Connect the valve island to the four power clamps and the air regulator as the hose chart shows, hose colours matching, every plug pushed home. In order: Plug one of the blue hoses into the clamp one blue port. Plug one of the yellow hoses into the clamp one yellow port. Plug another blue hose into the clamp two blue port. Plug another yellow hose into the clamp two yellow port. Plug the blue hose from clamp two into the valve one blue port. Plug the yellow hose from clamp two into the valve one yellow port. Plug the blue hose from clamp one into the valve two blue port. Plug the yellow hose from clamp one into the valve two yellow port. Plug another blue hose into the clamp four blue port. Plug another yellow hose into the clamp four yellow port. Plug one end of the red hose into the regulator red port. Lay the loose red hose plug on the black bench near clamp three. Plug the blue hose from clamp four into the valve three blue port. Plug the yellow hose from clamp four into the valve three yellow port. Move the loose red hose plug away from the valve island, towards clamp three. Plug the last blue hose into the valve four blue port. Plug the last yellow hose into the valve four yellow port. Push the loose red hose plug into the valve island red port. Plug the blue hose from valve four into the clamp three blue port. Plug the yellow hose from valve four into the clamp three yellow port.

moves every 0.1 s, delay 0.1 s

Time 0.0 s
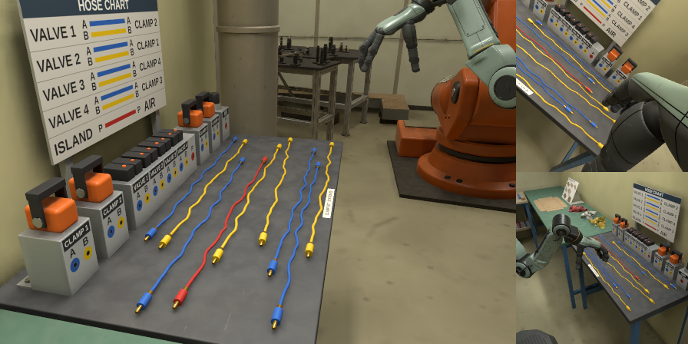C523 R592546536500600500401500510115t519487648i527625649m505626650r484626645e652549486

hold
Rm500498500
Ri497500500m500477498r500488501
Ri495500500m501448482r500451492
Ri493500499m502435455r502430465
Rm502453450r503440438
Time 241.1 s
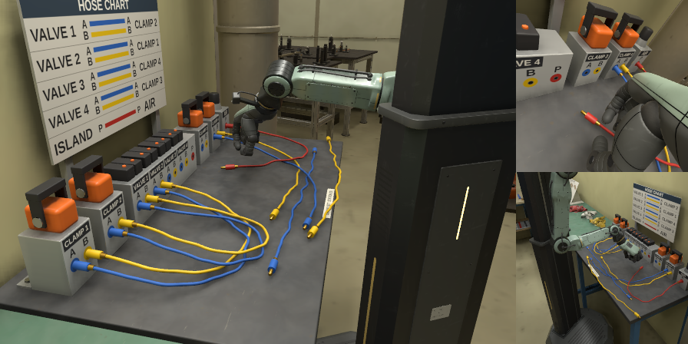C523 R491601511483598494465499594012t522535628i523578630m508552589r487548580e600544471

R518497468499488499500
R514498474499485500500
R511498478499481500500
R511497480499477500500
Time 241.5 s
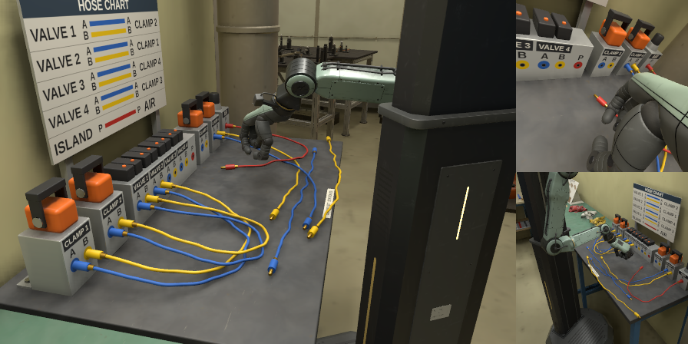C523 R499599497486599490441500581012t522535628i523578630m508552589r487548580e612540472

R511497482499476500500
R510497482499477500500
R507497486499482501500
R503498493499491501500
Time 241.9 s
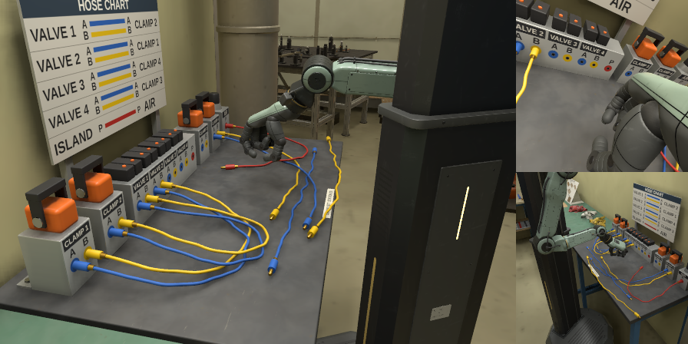C523 R503597491490599486420500560012t522535628i523578630m508552589r487548580e619537468

hold
hold
hold
B500500502
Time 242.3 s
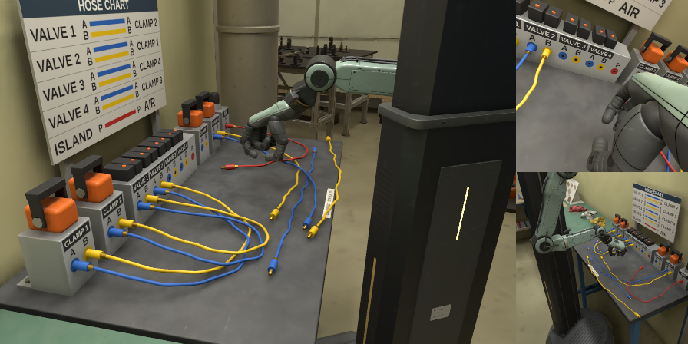C523 R502597490490598486419500559012t522535628i523578630m508552589r487548580e620537467

B500500507
B500500516
B500500526
B500500534
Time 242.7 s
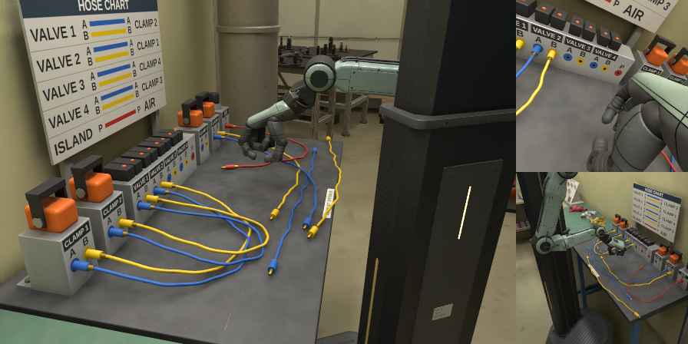C523 R501597485490598485416500554012t522535628i523578630m508552589r487548580e619537468

B500500542
R500500499 B500500548
B500500554
B500500558
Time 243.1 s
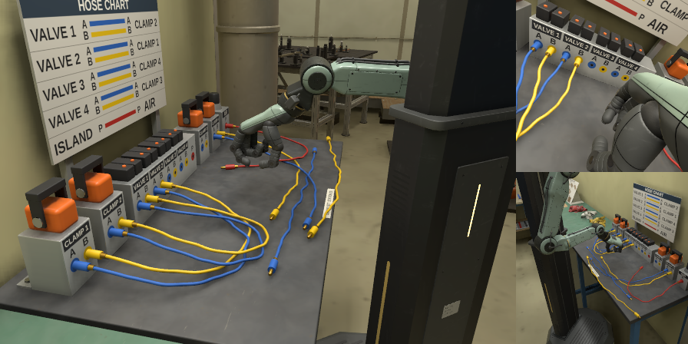C523 R497597472493598484409500541012t522535628i523578630m508552589r487548580e617537474

B500500561
B500500563
B500500564
B500500563
